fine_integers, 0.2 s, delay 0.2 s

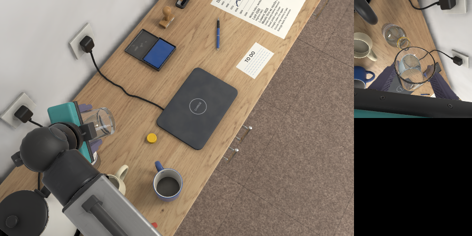R 710 337 227, 45 -13 -88, 89 8 45, 77. Camera 406 203 978, 35 -9 -93, -20 -98 2
70980,33670,22681,18498,19501,3133,7680

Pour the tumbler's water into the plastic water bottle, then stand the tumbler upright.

70971,33677,22768,18468,19488,3119,6681
